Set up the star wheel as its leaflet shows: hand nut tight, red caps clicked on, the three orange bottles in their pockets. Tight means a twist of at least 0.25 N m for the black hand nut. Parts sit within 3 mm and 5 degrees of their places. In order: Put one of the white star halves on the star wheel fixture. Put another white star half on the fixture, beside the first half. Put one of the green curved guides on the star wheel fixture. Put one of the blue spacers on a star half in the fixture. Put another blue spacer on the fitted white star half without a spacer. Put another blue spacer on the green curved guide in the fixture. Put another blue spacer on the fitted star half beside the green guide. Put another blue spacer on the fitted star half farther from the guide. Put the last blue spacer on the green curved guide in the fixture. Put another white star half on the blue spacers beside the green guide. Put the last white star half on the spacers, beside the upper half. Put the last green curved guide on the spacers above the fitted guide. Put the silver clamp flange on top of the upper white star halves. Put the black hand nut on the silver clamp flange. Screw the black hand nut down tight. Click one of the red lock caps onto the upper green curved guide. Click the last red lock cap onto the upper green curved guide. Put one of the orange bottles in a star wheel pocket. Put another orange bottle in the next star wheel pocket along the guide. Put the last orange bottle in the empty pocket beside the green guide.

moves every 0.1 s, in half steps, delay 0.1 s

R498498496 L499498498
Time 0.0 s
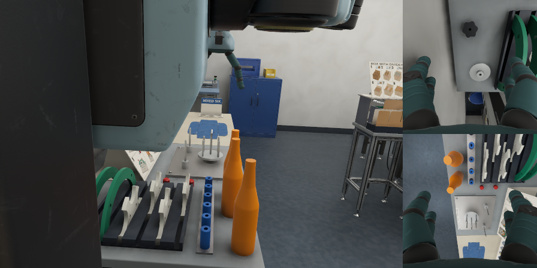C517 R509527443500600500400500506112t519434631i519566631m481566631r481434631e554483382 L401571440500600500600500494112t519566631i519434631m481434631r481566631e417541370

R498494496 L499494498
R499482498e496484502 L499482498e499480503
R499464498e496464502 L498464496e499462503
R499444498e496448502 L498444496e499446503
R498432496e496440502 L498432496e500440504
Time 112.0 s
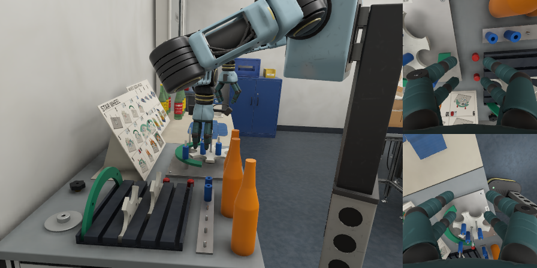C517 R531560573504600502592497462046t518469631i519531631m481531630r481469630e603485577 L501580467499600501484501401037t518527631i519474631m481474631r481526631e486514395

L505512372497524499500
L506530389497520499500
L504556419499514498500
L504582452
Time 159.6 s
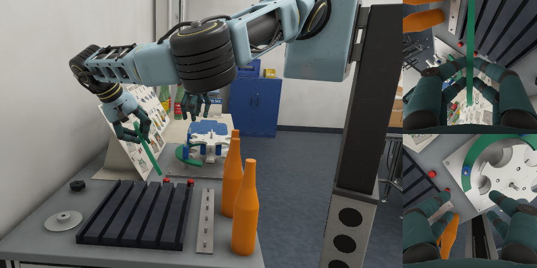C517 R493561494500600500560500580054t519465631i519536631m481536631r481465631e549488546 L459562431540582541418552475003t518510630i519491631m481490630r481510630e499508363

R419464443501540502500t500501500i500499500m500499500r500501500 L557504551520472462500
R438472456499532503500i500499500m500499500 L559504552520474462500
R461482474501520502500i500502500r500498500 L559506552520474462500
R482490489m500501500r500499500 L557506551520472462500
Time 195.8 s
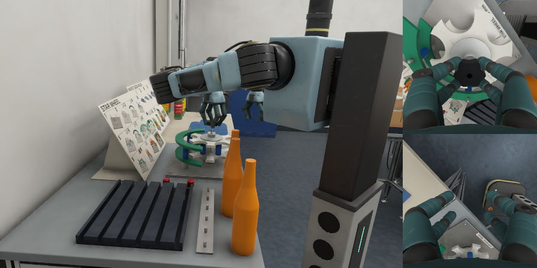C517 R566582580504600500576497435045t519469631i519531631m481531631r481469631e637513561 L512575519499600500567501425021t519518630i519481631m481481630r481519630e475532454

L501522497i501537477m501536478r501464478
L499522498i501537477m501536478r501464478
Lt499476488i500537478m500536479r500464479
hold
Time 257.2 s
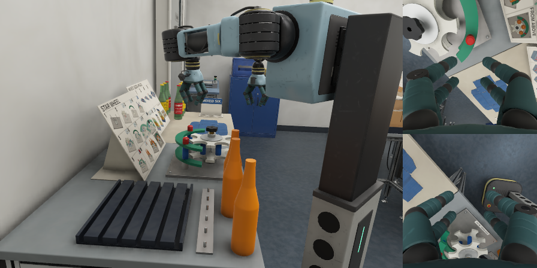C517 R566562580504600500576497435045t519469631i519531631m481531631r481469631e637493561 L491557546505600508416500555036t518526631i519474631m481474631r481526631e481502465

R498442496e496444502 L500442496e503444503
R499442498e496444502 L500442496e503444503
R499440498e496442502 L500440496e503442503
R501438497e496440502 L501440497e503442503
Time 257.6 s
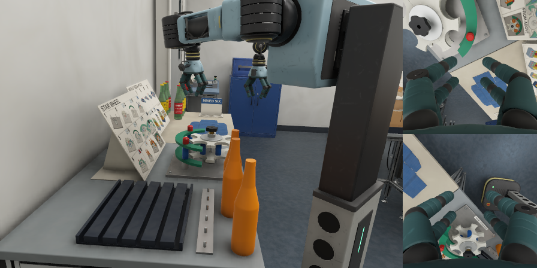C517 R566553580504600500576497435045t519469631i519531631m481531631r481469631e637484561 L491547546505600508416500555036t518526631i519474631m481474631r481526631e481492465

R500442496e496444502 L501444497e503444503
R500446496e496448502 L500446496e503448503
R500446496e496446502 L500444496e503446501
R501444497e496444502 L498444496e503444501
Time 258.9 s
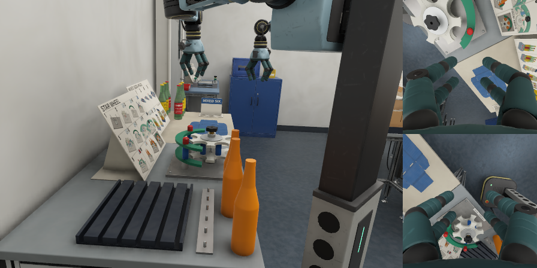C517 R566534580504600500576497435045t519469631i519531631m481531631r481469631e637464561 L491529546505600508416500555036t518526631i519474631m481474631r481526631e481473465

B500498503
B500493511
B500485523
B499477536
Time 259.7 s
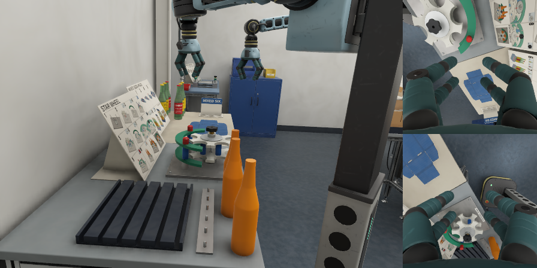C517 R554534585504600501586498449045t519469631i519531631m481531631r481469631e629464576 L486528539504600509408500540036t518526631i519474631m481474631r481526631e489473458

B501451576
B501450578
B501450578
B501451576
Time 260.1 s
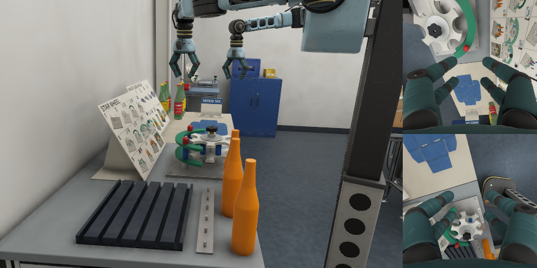C517 R538534590503600502595497469045t519469631i519531631m481531631r481469631e613464597 L482529529502600509402500518036t518526631i519474631m481474631r481526631e502473451

B501454572
B501459565
B500464557
B500471547
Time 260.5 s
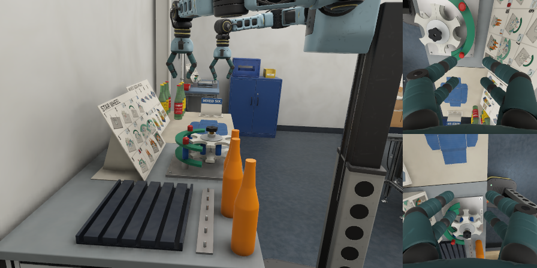C517 R522534591503600502599497489045t519469631i519531631m481531631r481469631e593464613 L480529520500600509400500498036t518526631i519474631m481474631r481526631e516473447

B500478535
B500486522
B499493510
hold
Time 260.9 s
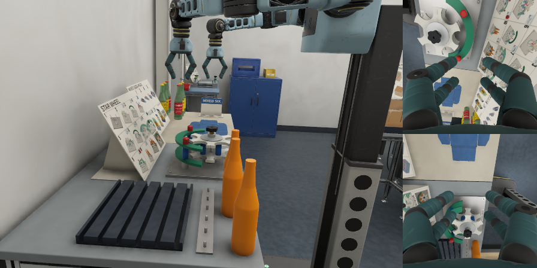C517 R515534590503600503600497499045t519469631i519531631m481531631r481469631e582464620 L479529515499600509401500488036t518526631i519474631m481474631r481526631e523473446

hold
hold
hold
hold
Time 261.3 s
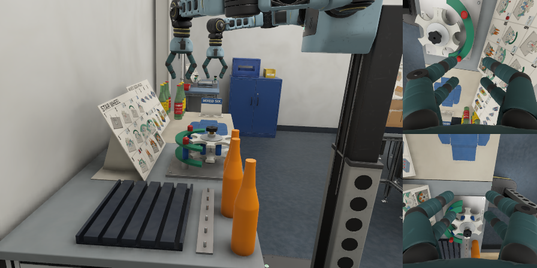C517 R515534589503600503600497499045t519469631i519531631m481531631r481469631e582464620 L479528515499600509401500488036t518526631i519474631m481474631r481526631e523473446

L509502485500498500500t500501500i500499500m500499500r500501500
L515504465500496500500
L525512431500492500500
L533518403497488499500r500501500
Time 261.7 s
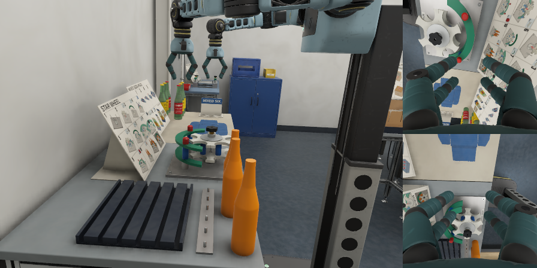C517 R515534590503600503600497499045t519469631i519531631m481531631r481469631e582464620 L480529513499600509401500487037t518527631i519473631m481473631r481526631e523473444

L540522382497484499500
L544524372497482499500
L549526367497482497500e533506375
L548526365497482497500
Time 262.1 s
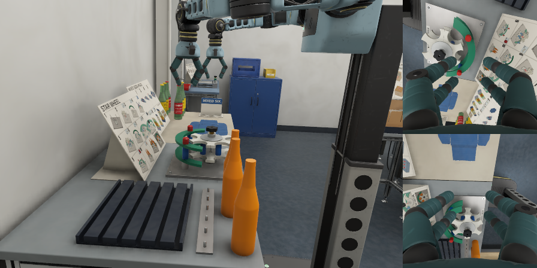C517 R515534589503600503600497499045t519469631i519531631m481531631r481469631e582464620 L486533494497600508402499478038t518527631i519473631m481473631r481527631e525475425

L551528366497482497500
L548528365497480497500
L548528365497480497500
L548528365496482495500
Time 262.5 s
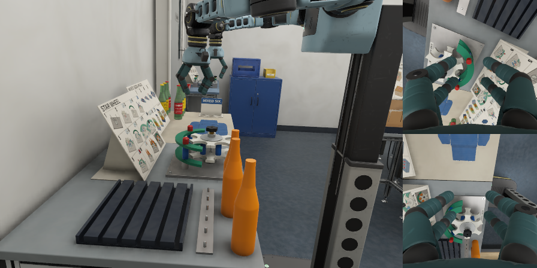C517 R515534589503600503600497499045t519469631i519531631m481531631r481469631e582464620 L494537473497600507405499468038t518527631i519473631m481473631r481527631e533476405

L548526365496482495500
L548526365497482497500
L548526365497480497500
L549528367497480497500
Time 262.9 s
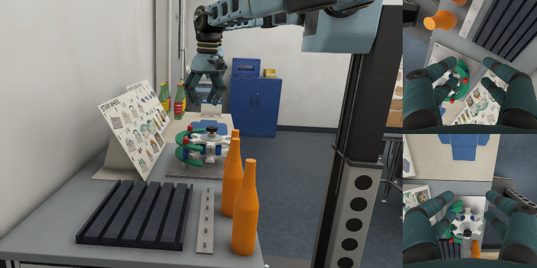C517 R515534589503600503600497499045t519469631i519531631m481531631r481469631e582464620 L502542451497600505409500458038t518527631i519473631m481473631r481527631e546475389

L549528367497482497500
L547528368497482497500
L547526368497482497500
L547526368495482498500
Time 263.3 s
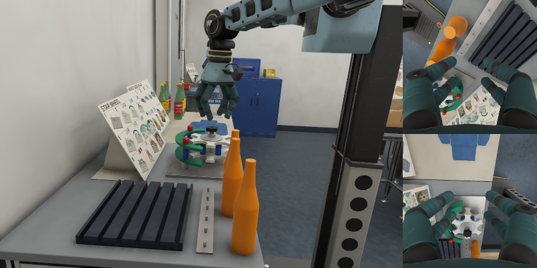C517 R515534589503600503600497499045t519469631i519531631m481531631r481469631e582464620 L509547430498600503414500449038t518527631i519473631m481473631r481527631e563472378

L547526368495482498500
L548526370497482497500
L547524373497482497500
L544524381497482497500e563478489
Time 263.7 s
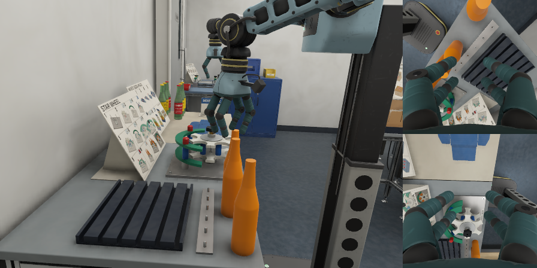C517 R515534589503600503600497499045t519469631i519531631m481531631r481469631e582464620 L517551408499600502420500440038t518527631i519473631m481473631r481527631e577467373

L536518402497486499500e549486493
L527512430497490499500
L515506460498494501500
hold
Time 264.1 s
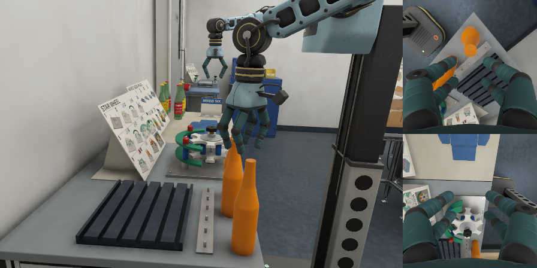C517 R515533589503600503600497499045t519469631i519531631m481531631r481469631e582464620 L523554393500600501424500434038t518527631i519473631m481473631r481527631e587463372

hold
hold
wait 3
L503498503
hold
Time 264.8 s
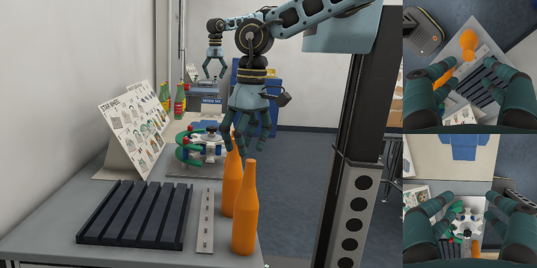C517 R515534589503600503600497499045t519469631i519531631m481531631r481469631e582464620 L523554391500600500425500434038t518527631i519473631m481473631r481527631e588463371

hold
hold
hold
L503510503
L505524502
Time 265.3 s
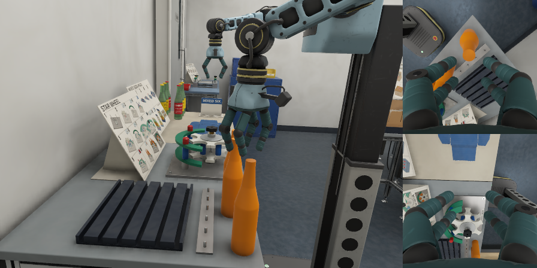C517 R515534589503600503600497499045t519469631i519531631m481531631r481469631e582464620 L523554392500600500425500434038t518527631i519473631m481473631r481527631e588463371

L505542502
L503552503t500494500i500506500m500506500r500494500
L503550503t500488500i500512500m500512500r500488500
L503538501i500512500m500512500
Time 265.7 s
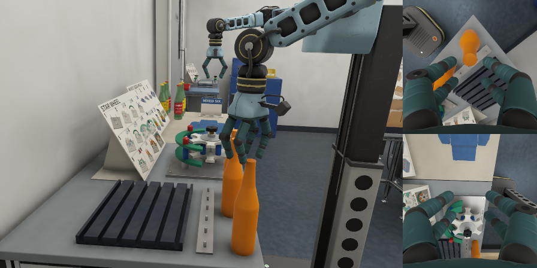C517 R515534589503600503600497499045t519469631i519531631m481531631r481469631e582464620 L523560392500600500425500434036t518526631i519474631m481474631r481526631e585464372

L504524500t500497499i500506499m500506499r500495499
Lt500490496i500518493m500517493r500483493
L503504501t500480490i500531483m500528484r500472484
Lt500475487i500536478m500533479r500467479
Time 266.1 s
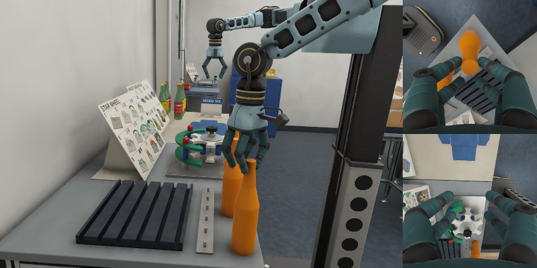C517 R515534589503600503600497499045t519469631i519531631m481531631r481469631e582464620 L523565392500600500425500434020t518518630i519482631m481486630r481515630e583466372

Lt500475487m500523484r500476484
Lt500474488i500537478m500524485r500476485
Lt500475488
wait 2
L502486504
L498472510500504500500
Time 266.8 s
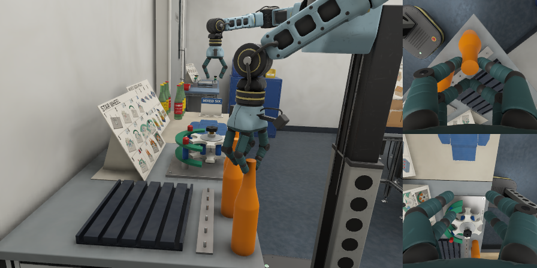C517 R515534589503600503600497499045t519469631i519531631m481531631r481469631e582464620 L523565392500600500425500434017t518517630i519483630m481495627r481505626e583466372

L485446529500514500500
L474426554500526500500
L463416577500538500500
L455410593500546500500t500476489i500537478m500523485r500477485
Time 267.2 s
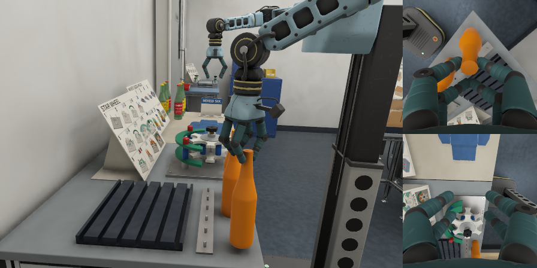C517 R515533589503600503600497499045t519469631i519531631m481531631r481469631e582464620 L521559396500600500421500439017t518516630i519483631m481495627r481505626e583465372

L448410603500550500500
L447412604500550500500
L447414606500550500500t500477489i500536478m500522485r500478485
L450420607500552500500i500535479m500521486r500479486
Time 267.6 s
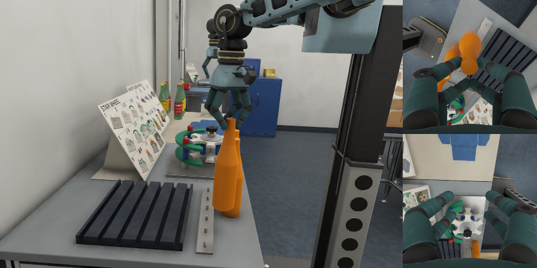C517 R515534589503600503600497499045t519469631i519531631m481531631r481469631e582464620 L513545411500600500408500462017t518516630i519483631m481495627r481505626e576467373

L456434615500552500500t500478490i500535480e405510537
L462452623500552500500e399512549
L468470631500552500500i500534480m500520487r500480487e395510559
L475484637500552500500e400520566
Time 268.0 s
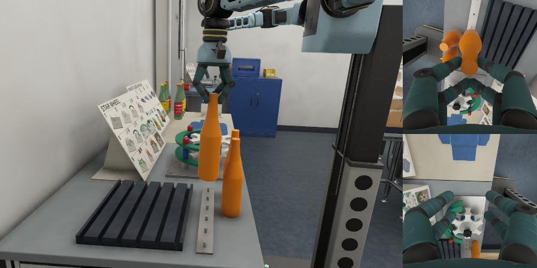C517 R515533589503600503600497499045t519469631i519531631m481531631r481469631e582464620 L504534429500600500401500490017t518516630i519483631m481495627r481505626e561470379

L478492642501552502500t500479490e403520576
L480496643501550502500e404518588
L487496645501550502500e411514594
L496496643501550502500e420512599
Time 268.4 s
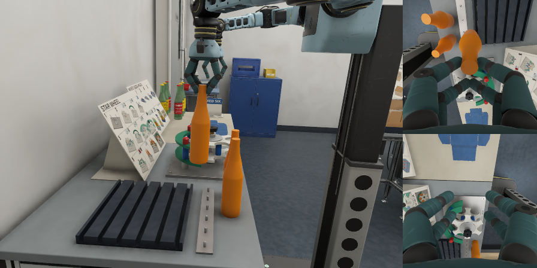C517 R515534589503600503600497499045t519469631i519531631m481531631r481469631e582464620 L499532452501600500402501519017t518516630i519483631m481495627r481505626e545472390

L506496642501552502500e430510601
L515496643503552501500e439510605
L522498642503552501500e446508611
L525498640503550501500e453504614
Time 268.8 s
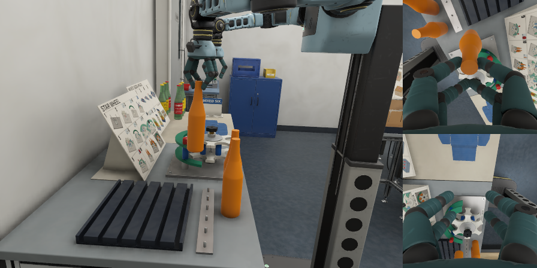C517 R515534589503600503600497499045t519469631i519531631m481531631r481469631e582464620 L499532475501600500412501547017t518516630i519483631m481495627r481505626e532474407

L525502631501548502500
L523504617501542502500
L517508585501530502500
L510510550503518501500
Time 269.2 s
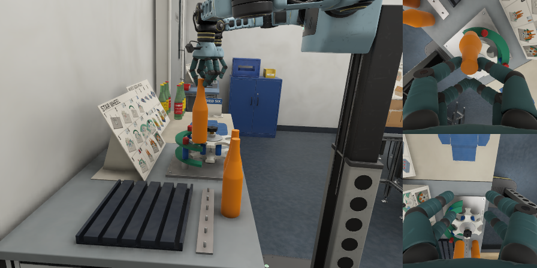C517 R515534589503600503600497499045t519469631i519531631m481531631r481469631e582464620 L502533498501600500428501569017t518516630i519483631m481495627r481505626e525475425

L505508520
L503504503503504501500
hold
hold
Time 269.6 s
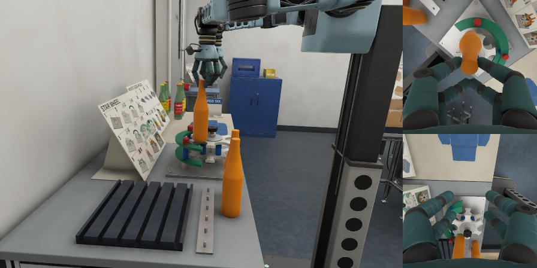C517 R515534589503600503600497499045t519469631i519531631m481531631r481469631e582464620 L503535505501600500433500575017t518516630i519483631m481495627r481505626e524476430

hold
hold
hold
hold
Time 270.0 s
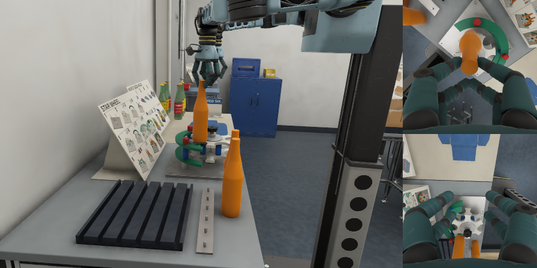C517 R515534589503600503600497499045t519469631i519531631m481531631r481469631e582464620 L503535504501600501434500575017t518516630i519483631m481495627r481505626e524476430

L502496495
hold
hold
hold
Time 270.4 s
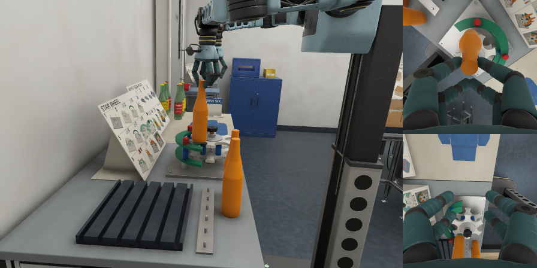C517 R515534589503600503600497499045t519469631i519531631m481531631r481469631e582464620 L503535504501600501434500575017t518516630i519483631m481495627r481505626e524476430

L503496497
L505498496
L506498493
L507498492
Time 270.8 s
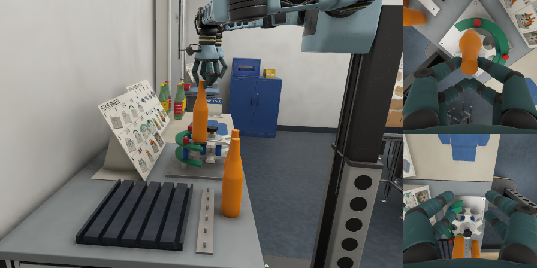C517 R515534589503600503600497499045t519469631i519531631m481531631r481469631e582464620 L503535504501600501434500575017t518516630i519483631m481495627r481505626e524476430

L506496493
hold
L503498497
L504502498
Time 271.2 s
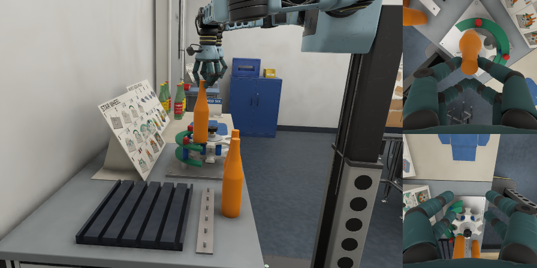C517 R515534589503600503600497499045t519469631i519531631m481531631r481469631e582464620 L503535503501600501434500575017t518516630i519483631m481495627r481505626e525476429

L504510498
L504516498
L503522497
L503522497
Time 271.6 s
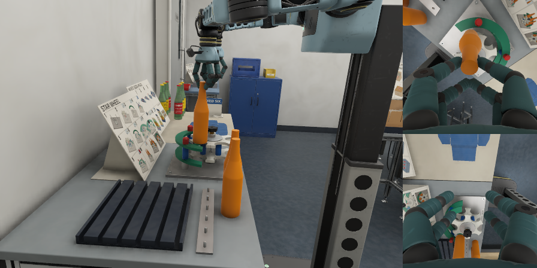C517 R515534589503600503600497499045t519469631i519531631m481531631r481469631e582464620 L503536504501600501434500575017t518516630i519483631m481495627r481505626e525477429

hold
hold
hold
hold
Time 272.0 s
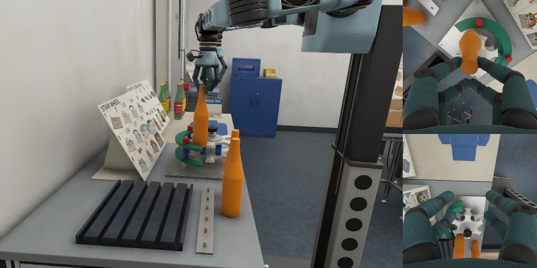C517 R515534589503600503600497499045t519469631i519531631m481531631r481469631e582464620 L503540503501600501434500575017t518516630i519483631m481495627r481505626e525479429

L501512497
L499528498498500501500
L500548500497500499500
L498560501
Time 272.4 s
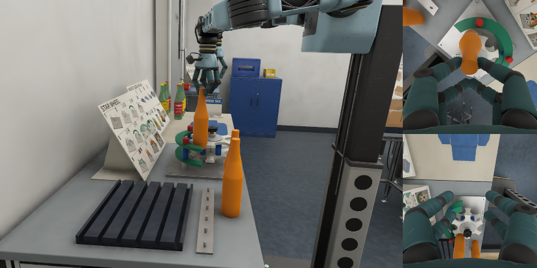C517 R515534589503600503600497499045t519469631i519531631m481531631r481469631e582464620 L503543504501600500434500575017t518516630i519483631m481495627r481505626e525480430

L500562500
L502560499
L503560497
L503562497
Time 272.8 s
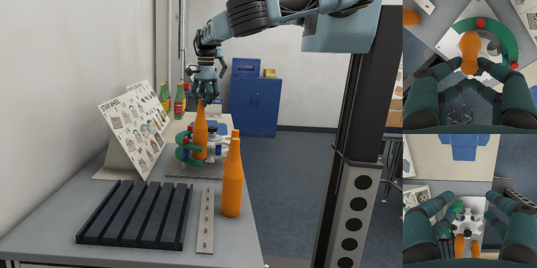C517 R515534589503600503600497499045t519469631i519531631m481531631r481469631e582464620 L503553504502600500434502575017t518516630i519483631m481495627r481505626e526484432

L503552497
L503534497
L503516497
hold
